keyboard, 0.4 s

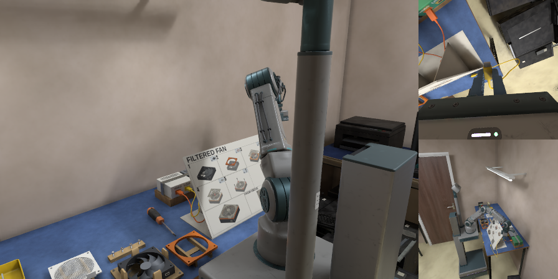R 292 367 1255, 4 99 -14, 94 1 33, 15. Base. Camera 612, -1 28 96, 100 3 0

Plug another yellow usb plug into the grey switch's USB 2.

> a55 f44 w60 q1 x15
